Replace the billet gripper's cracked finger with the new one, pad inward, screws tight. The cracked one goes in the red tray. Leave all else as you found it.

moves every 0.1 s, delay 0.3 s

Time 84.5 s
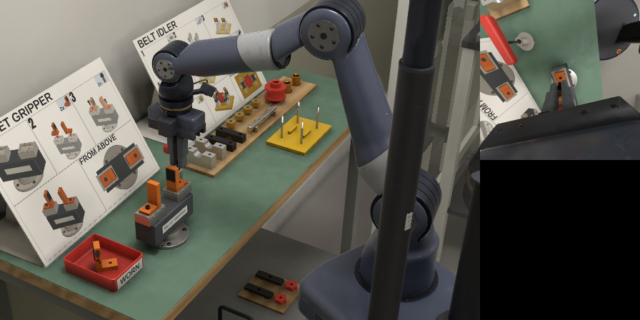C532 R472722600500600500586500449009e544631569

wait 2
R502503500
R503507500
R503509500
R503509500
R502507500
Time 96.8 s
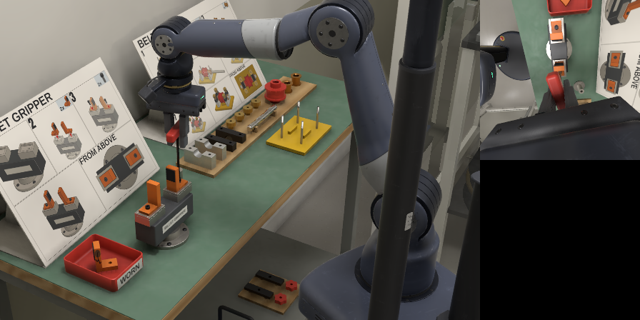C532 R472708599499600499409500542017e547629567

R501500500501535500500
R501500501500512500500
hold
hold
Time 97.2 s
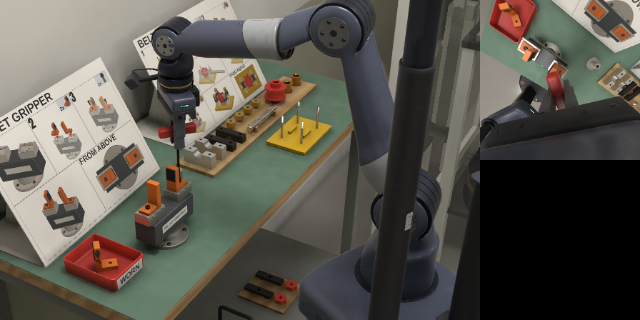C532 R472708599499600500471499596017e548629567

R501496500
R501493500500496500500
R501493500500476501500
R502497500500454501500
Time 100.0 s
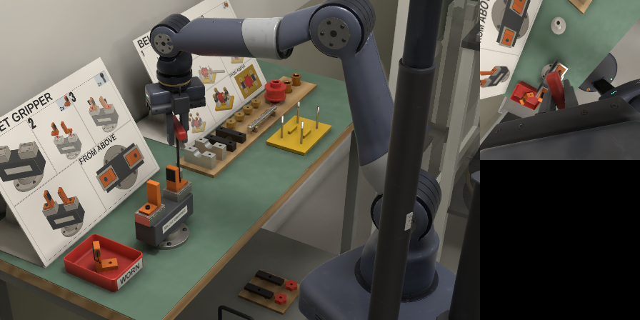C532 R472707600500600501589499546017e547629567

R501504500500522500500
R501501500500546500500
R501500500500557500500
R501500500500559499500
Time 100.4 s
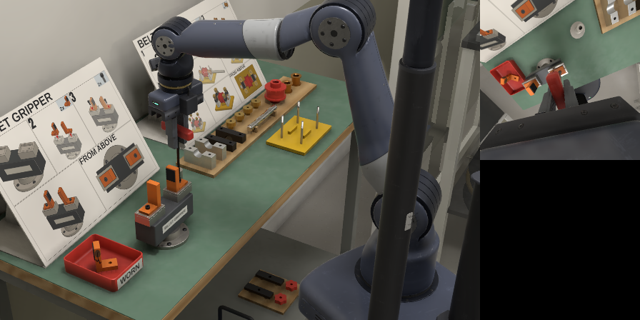C532 R472708599499600501568500574017e548629567

R501500500500559499500
R502500500500560500500
R502500500500560500500
R502500500500559500500
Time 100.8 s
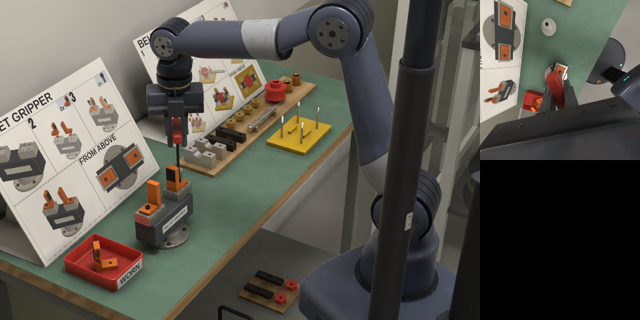C532 R472708599501600501599499488017e547629567

R501500500500558500500
R501500500500559500500
R501500500500559500500
R501500500500560500500
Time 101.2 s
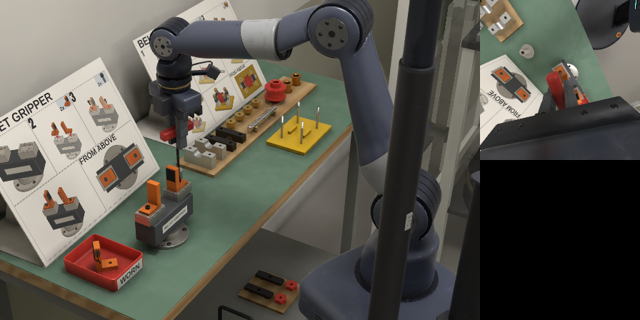C532 R472708599501600501561500421017e547629567

R501500500500559500500
R501500500500559500500
R501500500500560500500
R501500501500559500500
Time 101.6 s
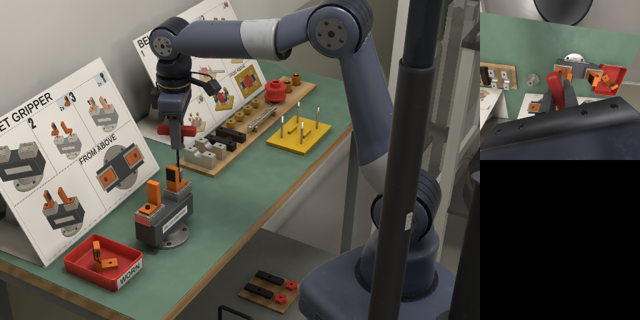C532 R472708599501600500478500402017e547629567

R501500501500559500500
R501500500500559500500
R501500500500560500500
R501500500500559500500
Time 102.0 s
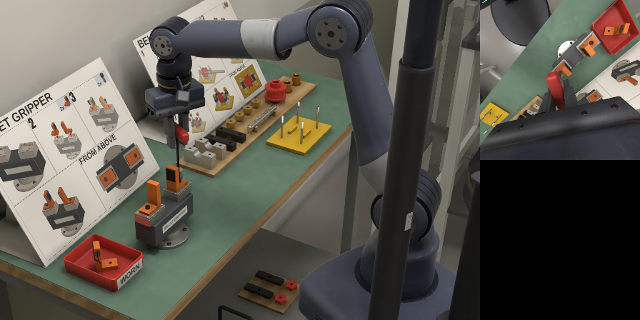C532 R472708599501600499410500456017e547629567

R501500500500560500500
R501500500500559500500
R501500500500559500500
R501500500500556500500
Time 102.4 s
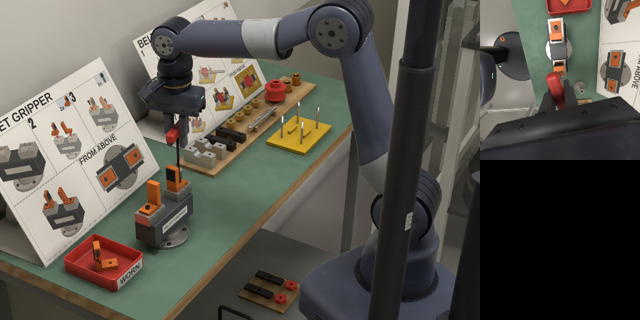C532 R472709599500600499410500543017e547629567

R501500500500534500500
R501500500500513500500
hold
hold
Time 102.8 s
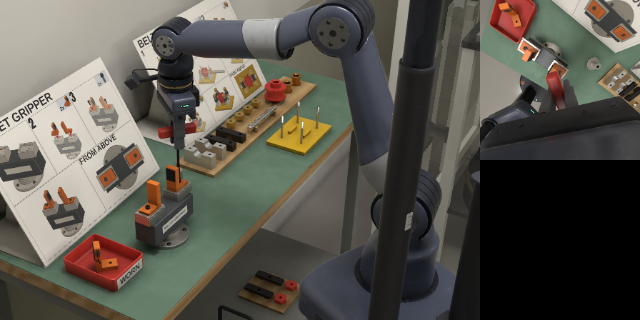C532 R472709599499600500472500596017e547629567

R501497500
R501493500500496500500
R501493500500475501500
R502496500500453501500
R502498500500443500500
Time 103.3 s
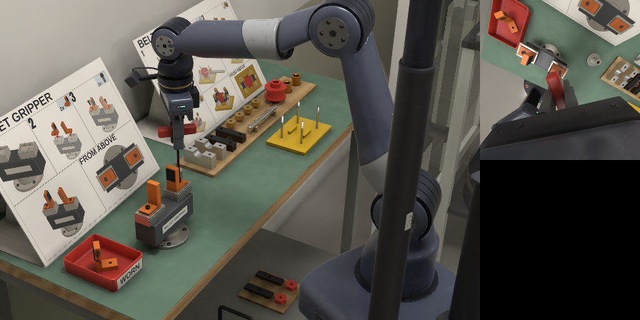C532 R472709599499600500474500596017e547629567

R501499500500441500500
R501499500500441501500
R501499500500441501500
R502499500500440500500
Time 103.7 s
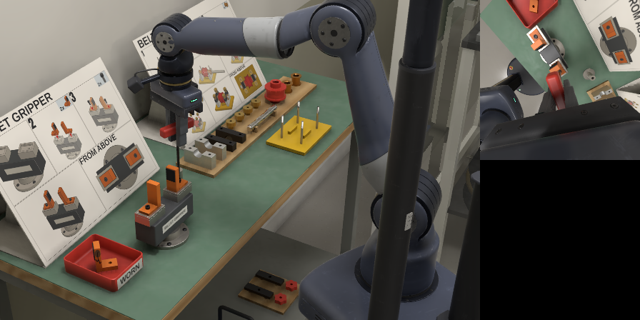C532 R472707599499600499425500566017e548629567

R502500500500441500500
R501500500500440500500
R501500500500441500500
R501499500500440500500
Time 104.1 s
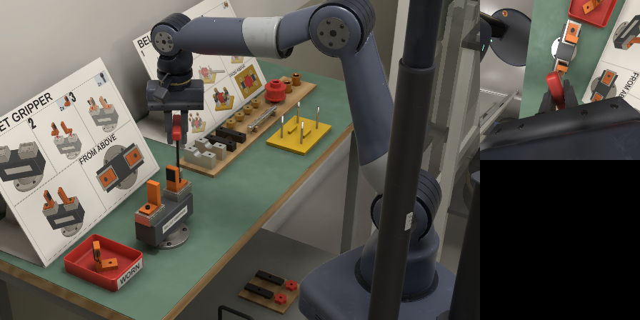C532 R472707599500600499401500484017e547629567

R502499500500441500500
R502500500499442500500
R502500501499440500500
R501499501500440501500
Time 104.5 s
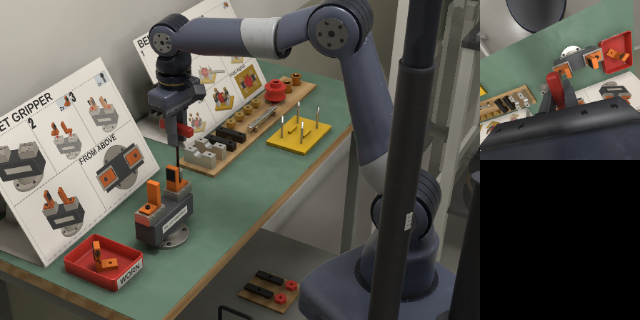C532 R472707599501600500452500413017e547629567

R501499500500441501500
R502499500500441500500
R501500500500440500500
R501500500500441501500
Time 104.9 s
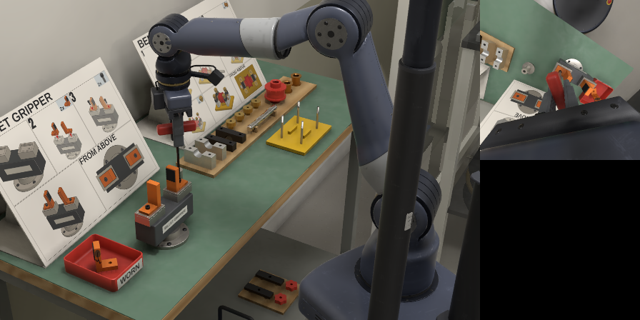C532 R472707600501600500537500407017e547629567

R501499500500442501500
R501499500500441501500
R501499500500441500500
R501499500500441500500
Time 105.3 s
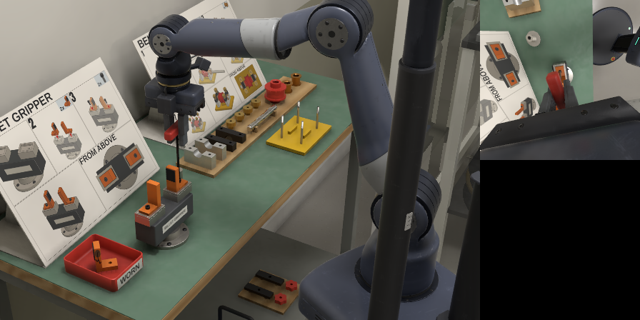C532 R472707599501600501598500481017e547629567

R501500500500445501500
R502502500500465501500
R502504500500492500500
R501503500500523500500
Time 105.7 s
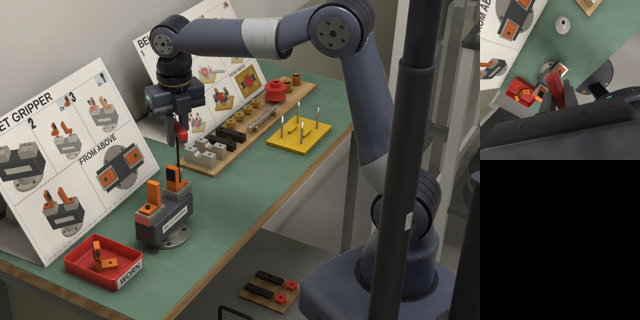C532 R472707599500600501583499555017e547629567

R501502501500547500500
R502500501500557500500
R502500500500559500500
R501500500500559499500
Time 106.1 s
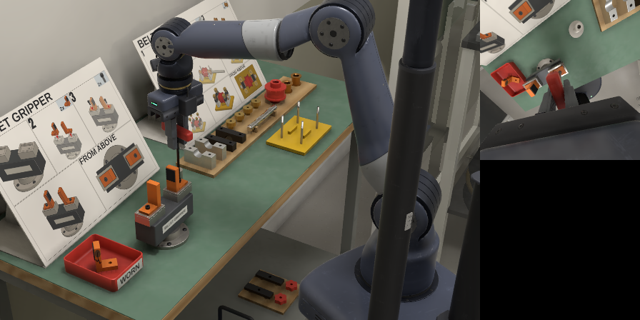C532 R472709599499600501580500560017e547629567

R501500500500559499500
R502500500500559500500
R502500500500560500500
R501500500500560500500
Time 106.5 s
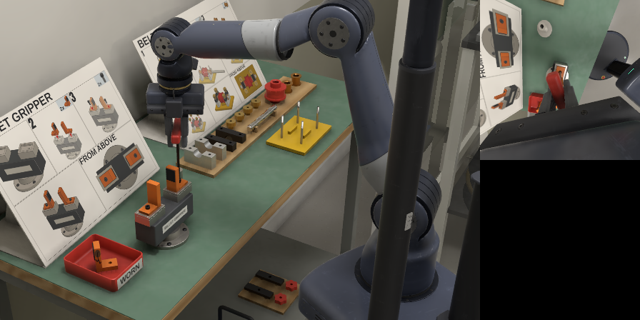C532 R472709599500600501599500487017e547629567

R501500500500559499500
R501500500500559499500
R501500500500559500500
R502500500500559500500
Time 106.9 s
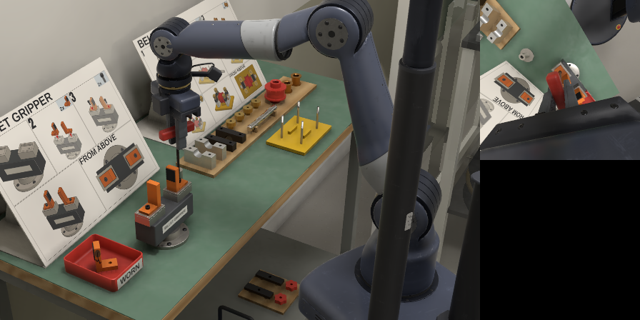C532 R472709599501600500543500410017e546629567

R501500500500560500500
R501500500500560500500
R501500500500559500500
R501500500500559500500
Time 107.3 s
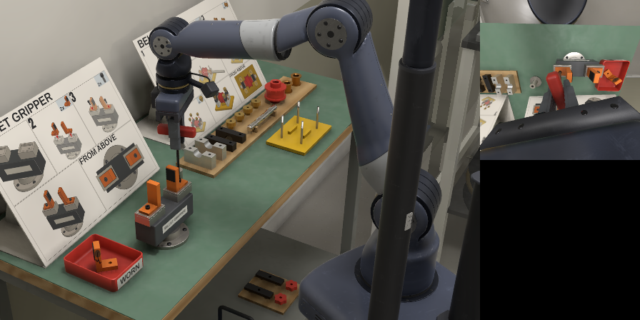C532 R472709599501600500467500406017e546629567

R501500500500559500500
R501500500500559500500
R501500500500560500500
R501500500500559500500
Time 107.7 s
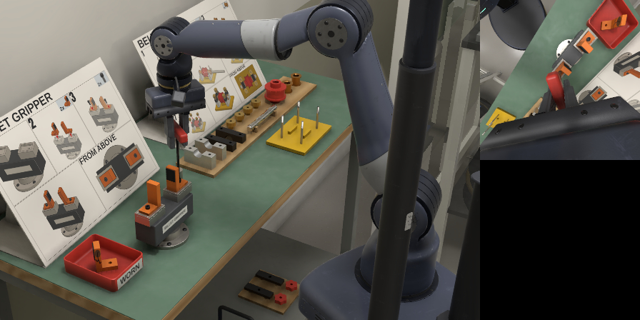C532 R472709599500600499406500466017e547629567

R501500500500560500500
R501500500500559500500
R501500500500555500500
R501500500500534500500
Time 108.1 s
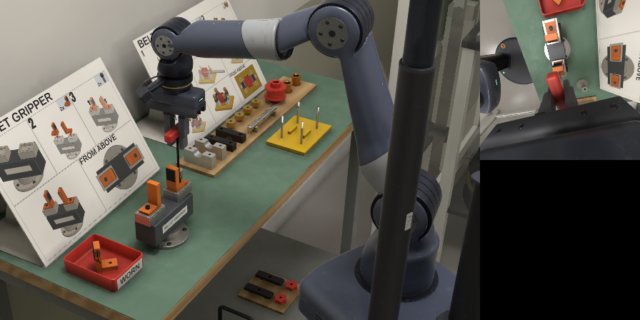C532 R472709599499600499415500552017e547629567

R501500500500513500500
hold
hold
R501497500
